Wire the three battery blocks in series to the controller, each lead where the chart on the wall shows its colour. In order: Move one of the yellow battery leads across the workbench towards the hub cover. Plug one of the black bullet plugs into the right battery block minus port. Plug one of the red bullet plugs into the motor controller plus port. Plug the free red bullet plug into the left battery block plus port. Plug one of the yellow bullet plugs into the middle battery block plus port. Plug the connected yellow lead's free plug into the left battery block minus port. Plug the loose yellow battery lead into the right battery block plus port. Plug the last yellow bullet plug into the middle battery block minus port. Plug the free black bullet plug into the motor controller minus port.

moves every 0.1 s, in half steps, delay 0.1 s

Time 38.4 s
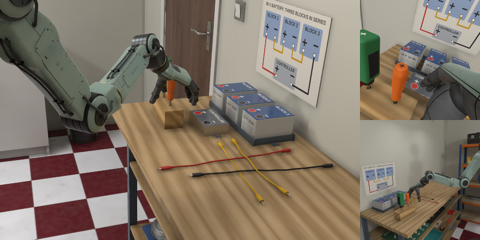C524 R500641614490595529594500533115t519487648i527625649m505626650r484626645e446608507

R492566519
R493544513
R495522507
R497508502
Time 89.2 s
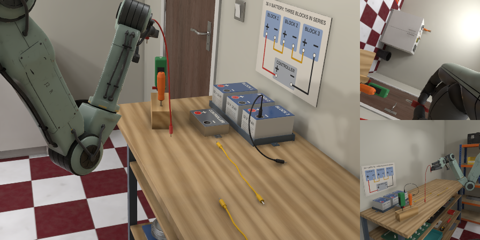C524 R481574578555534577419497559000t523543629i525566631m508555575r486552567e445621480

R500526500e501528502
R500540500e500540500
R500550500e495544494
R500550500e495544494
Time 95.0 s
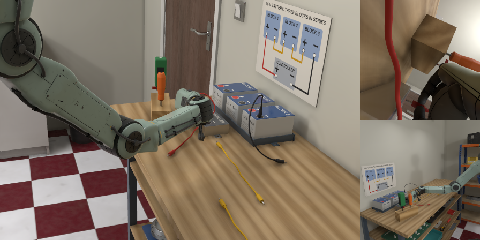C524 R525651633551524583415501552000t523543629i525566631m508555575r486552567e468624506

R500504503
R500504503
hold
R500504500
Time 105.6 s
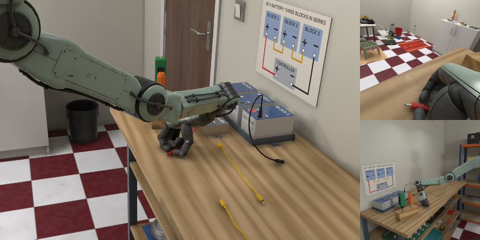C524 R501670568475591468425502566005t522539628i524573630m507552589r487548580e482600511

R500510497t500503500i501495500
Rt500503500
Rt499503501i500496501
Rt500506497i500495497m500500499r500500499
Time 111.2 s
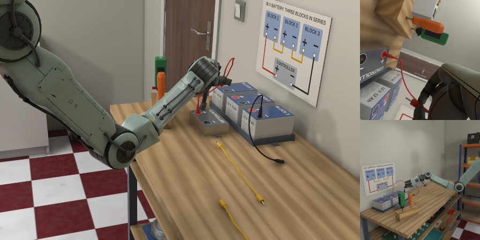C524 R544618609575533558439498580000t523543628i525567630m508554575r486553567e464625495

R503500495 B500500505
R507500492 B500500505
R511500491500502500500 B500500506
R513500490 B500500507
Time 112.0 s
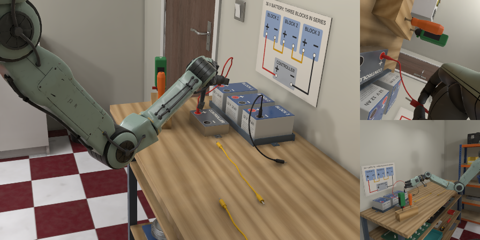C524 R542618610574533558439498579000t523543628i525567630m508554575r486553567e464625496

R519500482500504500500 B500500510
R521500481500504500500 B500500511
R522498480500504500500 B500500512
R524498479500504500500 B500500512
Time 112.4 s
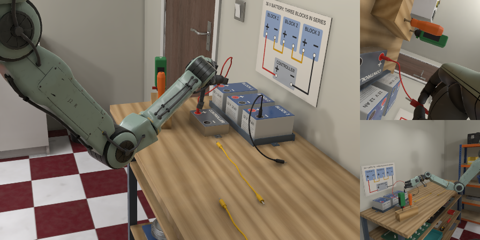C524 R541618611574533559438498579000t523543628i525567630m508554575r486553567e463626496

R525500477500506500500 B500500513
R527500476500506500500 B500500514
R526500475500506500500 B500500514
R529500472500506500500 B500500515
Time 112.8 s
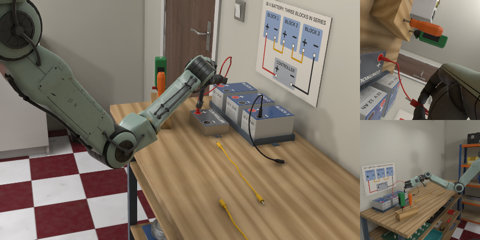C524 R540618612574533559438498579000t523543628i525567630m508554575r486553567e463626497

R532500472500506500500 B500500516
R532500472500506500500 B500500516
R534500468500506500500 B500500517
R534500468500506500500 B500500518
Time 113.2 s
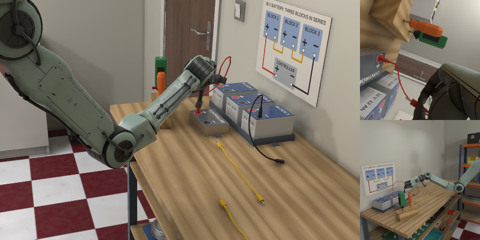C524 R540618612573533559438498578000t523543628i525567630m508554575r486553567e463626498

R535500467500508500500t501509496m500500501r500499501 B500500518
R538500465499508498500 B500500518
R540500466499508498500 B500500519
R541500465500508500500 B500500520
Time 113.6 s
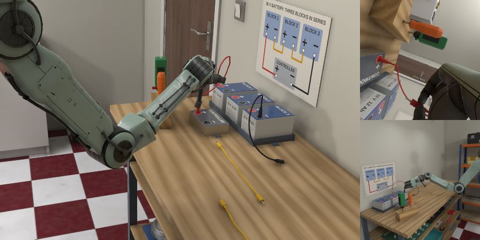C524 R539618613573533559438498578000t523543628i525567630m508554575r486552567e462627498

R540500463500508500500 B500500520
R541500462500508500500 B500500520
R543500461500508500500 B500500521
R545500460500508500500 B500500521
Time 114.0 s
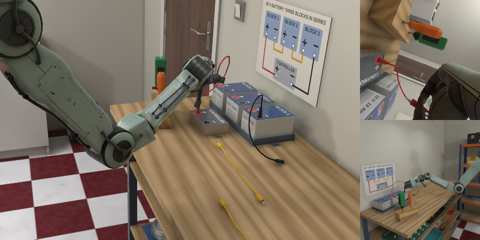C524 R539618613573533560437498578000t523543628i525567630m508554576r486552568e462627499

R545500460500508500500 B500500522
R545498460500510500500 B500500522
R546498458500510500500 B500500523
R548500457500510500500 B500500523
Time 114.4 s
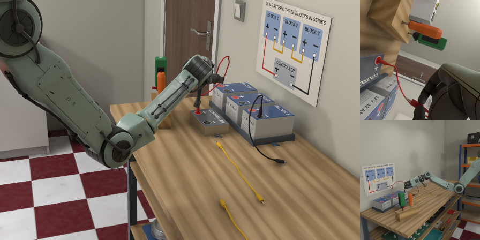C524 R538618614573533560437498578000t523543628i525567630m508554576r486552568e461627500

R551500458500510500500 B500500523
R551500458500510500500 B500500523
R549498456500510500500 B500500524
R550500453500510500500 B500500524
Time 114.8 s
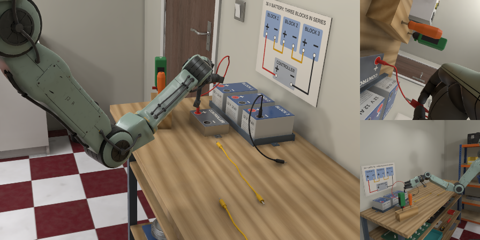C524 R538619614573533560437498578000t523543628i525567630m508554576r486552568e461627501

R551500455500508500500 B500500524
R552500453499510498500 B500500524
R552500453499510498500 B500500525
R551500455500510500500 B500500525
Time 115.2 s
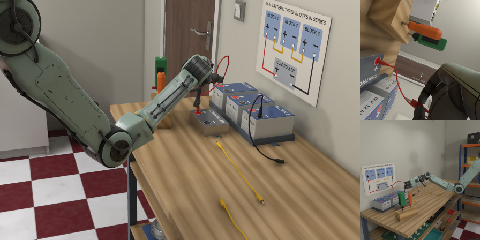C524 R538618614573533560437498577000t523543628i525567630m508554576r486552568e460628501

R552500453500510500500 B500500524
R554500452500512500500 B500500524
R554500452500512500500 B500500525
R552500453500510500500 B500500525
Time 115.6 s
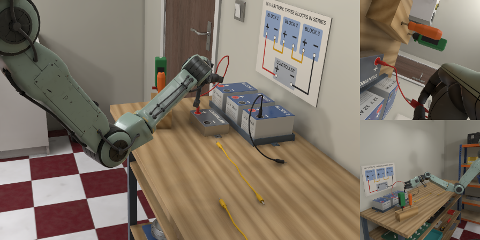C524 R537618614573533560437498578000t523543628i525567630m508554576r486552568e459628502

R552500453500510500500 B500500525
R554500452500510500500 B500500525
R554500452500510500500 B500500525
R554500452500510500500t501508497i502491494 B500500525
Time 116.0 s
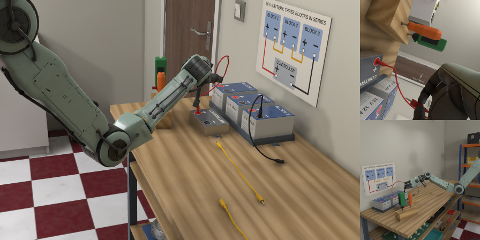C524 R537618614572533561436498577000t523543628i525567630m508554576r486552568e459628503

R554500452500510500500 B500500525
R554500452500512500500 B500500525
R554500452499512498500 B500500525
R554500452499510498500 B500500524
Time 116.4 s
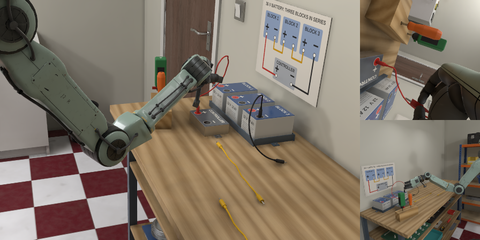C524 R537619615573533560437498577000t523543628i525567630m508554576r486552568e458628503

R554498452500510500500 B500500524
R554498452500510500500 B500500524
R552500453500510500500 B500500524
R551500455500510500500 B500500523
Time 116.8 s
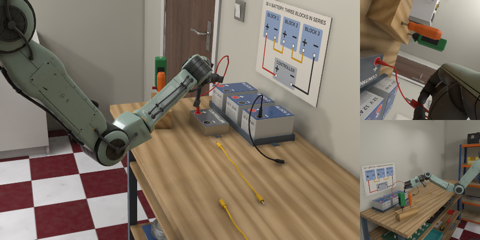C524 R537618614572533561436498577000t523543628i525567630m508554576r486552568e458628504

R551500455500510500500 B500500523
R551500455500510500500 B500500523
R551500458500510500500 B500500523
R551500458500510500500 B500500522
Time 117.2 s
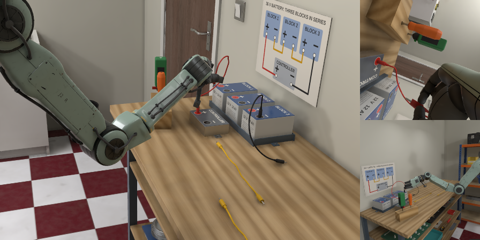C524 R538618614572533561436498577000t523543628i525567630m508554576r486552568e457628504

R549500456500510500500 B500500521
R549498456500510500500 B500500521
R546498458499510498500 B500500521
R545500460499510498500 B500500521
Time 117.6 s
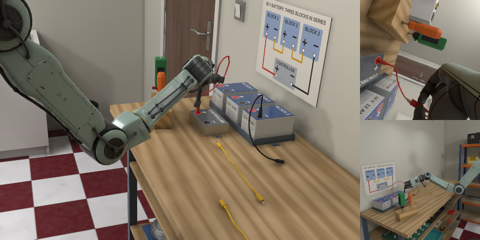C524 R538618614573533560437498578000t523543628i525567630m508554576r486552568e457628505

R543500461500508500500 B500500521
R545500460500508500500 B500500520
R545500460500510500500 B500500519
R543500461500508500500 B500500518
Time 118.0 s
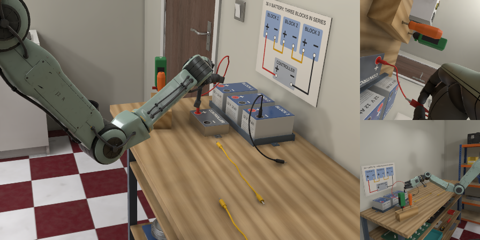C524 R538618613573533560437498578000t523543628i525567630m508554576r486552568e456628505

R543500464500508500500 B500500518
R541500465500508500500 B500500518
R538500465500508500500 B500500517
R537498466500508500500 B500500516
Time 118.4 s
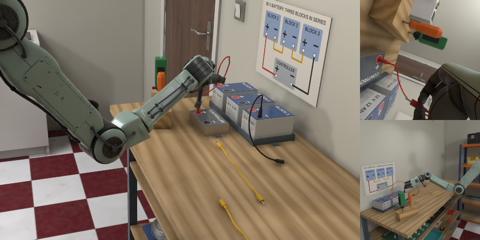C524 R539619613573533560437498578000t523543628i525567630m508554576r486552568e456627506

R537498466500508500500 B500500516
R536500469500506500500 B500500515
R535500470500506500500 B500500514
R533500471500506500500 B500500514
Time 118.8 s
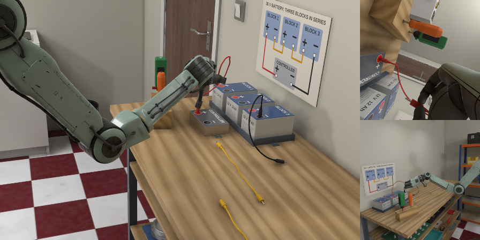C524 R540618612573533559438498578000t523543628i525567630m508554576r486552568e456627506

R530500471499506498500 B500500513
R527500473499506498500 B500500512
R527500476500506500500 B500500512
R527500476500506500500 B500500512
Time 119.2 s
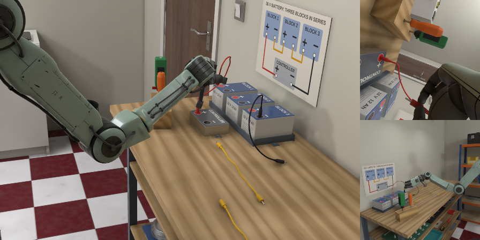C524 R540618612574533559438498578000t523543628i525567630m508554576r486552568e456627506

R525500477500506500500 B500500511
R524500479 B500500509
R524500479500504500500 B500500508
R522500480500504500500 B500500508
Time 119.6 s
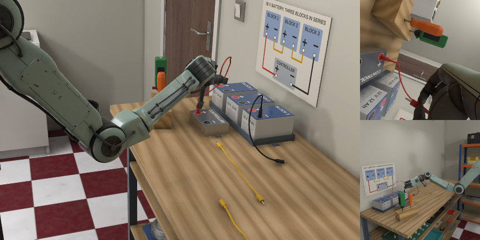C524 R541618611574533559438498579000t523543628i525567630m508554576r486552568e456627506

R518500484500504500500 B500500508
R516500485500504500500 B500500507
R514500486500504500500 B500500506
R514500486 B500500505
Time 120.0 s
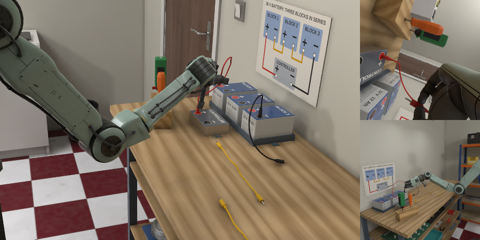C524 R542618611574533558439498579000t523543628i525567630m508554576r486552568e456627506

R513500487500502500500 B500500504
R511500489500502500500 B500500504
R509500493500502500500
R508500494500502500500 B500500502
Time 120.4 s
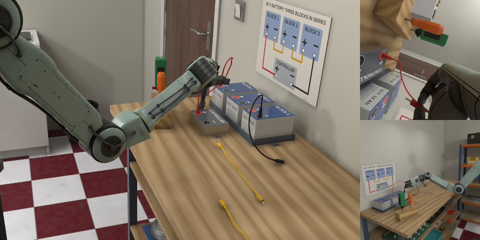C524 R543619610574533558439498579000t523543628i525567630m508554576r486552568e456626505

R508498494
R503498495
R501500494 B501500500
R500500490500502500500 B503500500
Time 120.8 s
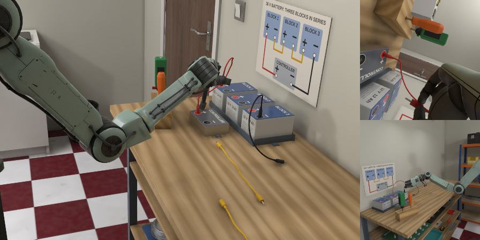C524 R543618609575533558439498579000t523543628i525567630m508554576r486552568e456626505

R497500490 B505500500
R496502488 B507500500
R496500485 B509500500
R495498481 B510500500
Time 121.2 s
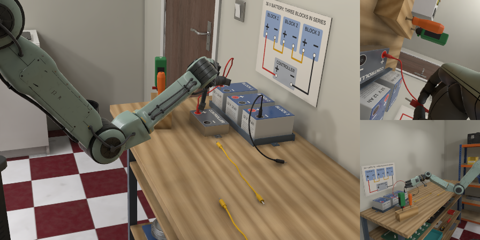C524 R543619609575533557440498580000t523543628i525567630m508554576r486552568e456628506

R493500478 B512500500
R490500477 B513500500
R490500477 B514500499
R492500473 B515500500
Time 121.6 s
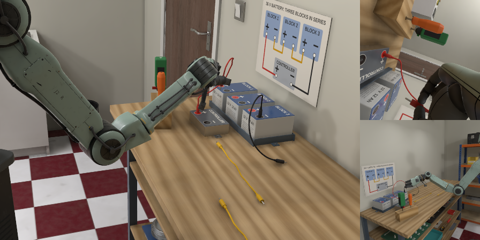C524 R543618609575533557440498580000t523543628i525567630m508554576r486552568e456630508

R490502472 B515500500
R489500470 B515500500
R489498470 B516500500
R490500472 B516500500
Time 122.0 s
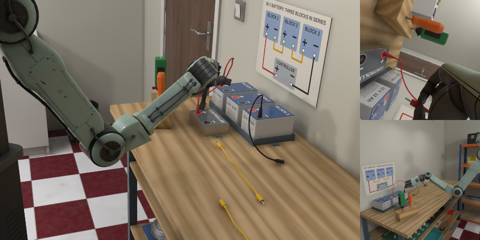C524 R544618608575533557440498580000t523543628i525567630m508554576r486552568e455632510

R490500475 B515500500
R490500475 B514500500
R490500475 B513500500
R493500478 B512500500
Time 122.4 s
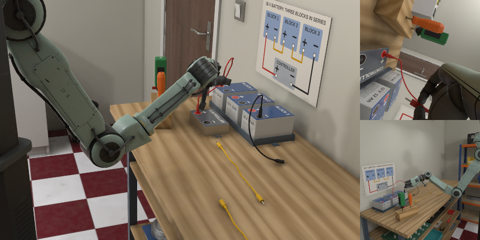C524 R544618609575533557440498580000t523543628i525567630m508554576r486552568e455634513

R494500479 B511500500
R495500484 B510500500
R494500487 B508500500
R495500491 B506500500
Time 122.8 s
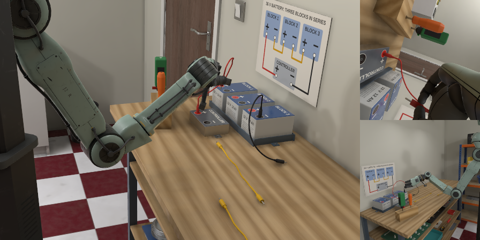C524 R544619609575533557440498580000t523543628i525567630m508554576r486552568e455636516

R497498492
hold
hold
hold
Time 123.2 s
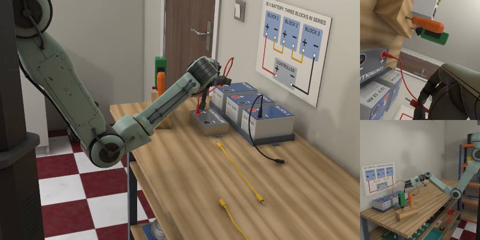C524 R544618609575533557440498580000t523543628i525567630m508554576r486552568e455636516

hold
R510502525
R521502552
R530502576499498496500t502509497i502490493
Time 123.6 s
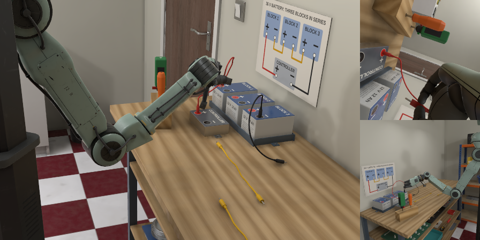C524 R545619613575533557440498580000t523543628i525567630m508554576r486552568e455636517

R535506592499496493500t502511495i502488491
R531506600498494491500t502514494i502486490
R527508601498494491500t502516492i503484488
R521510601498494491500t503518491i504482487
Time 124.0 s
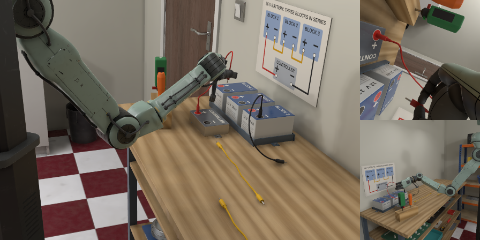C524 R552620633575530559437502578000t523543628i526567630m508554576r486552568e463628528

R515512603498494491500t503520489i503480484
R503520604499496493500
R493528600499498496500t503520490i504480485
R483536588i505480485
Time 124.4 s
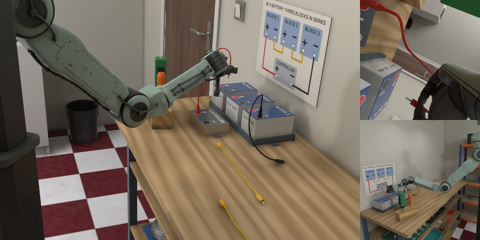C524 R554624656574526562435506576000t523543628i525567630m508554576r486552568e469618541

R477538571
R480532549
R487520528
R493510513500498500500
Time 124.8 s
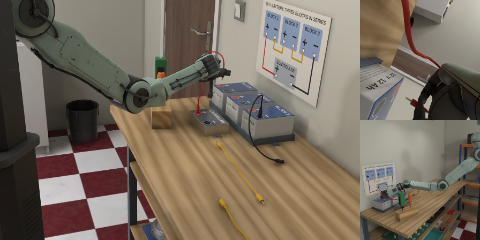C524 R551631670574526562435506576000t523543628i525567630m508554576r486552568e470612550

Rt502519489i504482489m500500499r500501499
Rt501515492i503486492m500500498r500501498
Rt501511495i502490495
hold
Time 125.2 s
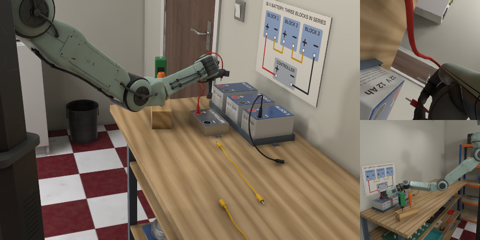C524 R550632671574526562434506575000t523543628i525567631m508554574r486552566e470611551

R499508498503500498500i502489494m500500501r500500501
R499516496505500493500
R499520496507500492500t501512494i502488493
R499518496505500493500t501511495i502489494m500500501
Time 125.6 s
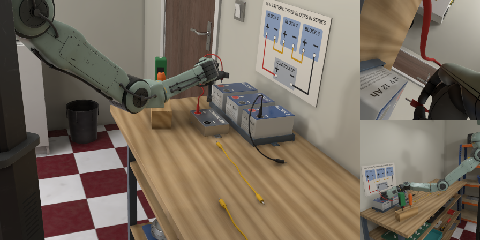C524 R550634670574522563434506575000t522543629i525567631m508554575r486553567e469612550

R500516497503500495500r500499500
R500512500
R501508502
R500504503
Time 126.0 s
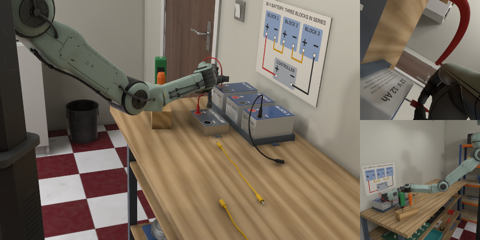C524 R550637670575519563435506575000t522544629i524567631m508554575r486552567e469613550

R500506503
Rt502513493i503486492
R500506500t503516492i503484491
Rt504518491i504482489
